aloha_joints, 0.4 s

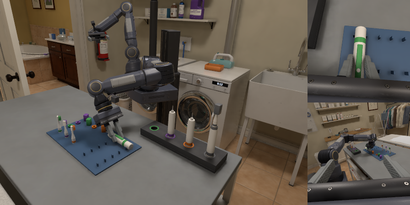R joints 22 2 5 119 59 94 60, 316 -117 334, -5 100 -7, 100 5 -8, 110. L joints 79 63 77 81 66 -99 117, 369 649 27, -27 52 -81, 89 45 0, 26. Torso joints 521. Base. Camera 508 1372 502, -35 -85 -40, -93 36 3
[1.373, 1.107, 1.338, 1.413, 1.158, -1.723, 2.039, 0.23, 0.383, 0.035, 0.084, 2.077, 1.028, 1.633, 1.039, 1.00, 0.521, 0.000, 0.000, 0.000]

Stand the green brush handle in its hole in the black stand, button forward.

[1.388, 1.063, 1.373, 1.425, 1.194, -1.738, 2.033, 0.00, 0.383, 0.034, 0.084, 2.078, 1.028, 1.634, 1.039, 1.00, 0.521, 0.000, 0.000, 0.000]
